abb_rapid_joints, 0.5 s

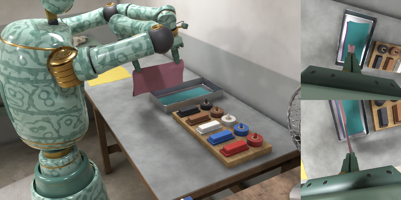R joints 113 20 -89 123 125 -113 140, 399 -48 196, 26 -1 -96, -1 -100 1, 2. L joints 113 -2 -97 60 -115 100 -150, 588 -51 193, 18 -1 -98, -2 -100 1, 2. Torso joints 257. Base. Camera -47 -1248 689, 34 83 -45, 91 -41 -8
T_ROB_R: MoveAbsJ [112.9,20.4,-88.9,123.4,124.8,-113.3,140.4], vmax, fine, tool0;
T_ROB_R: g_MoveTo 2.2;
T_ROB_L: MoveAbsJ [112.7,-2.1,-97.4,60.4,-115.5,100.3,-149.6], vmax, fine, tool0;
T_ROB_L: g_MoveTo 2.2;
Set_torso [256.9];
Set_base [0.0,0.0,0.0];

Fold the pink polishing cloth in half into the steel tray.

T_ROB_R: MoveAbsJ [112.9,21.9,-88.6,124.9,124.8,-113.1,140.5], vmax, fine, tool0;
T_ROB_R: g_MoveTo 1.6;
T_ROB_L: MoveAbsJ [113.0,-3.3,-97.6,59.8,-115.6,100.6,-149.1], vmax, fine, tool0;
T_ROB_L: g_MoveTo 1.7;
Set_base [51.7,-33.8,0.1];
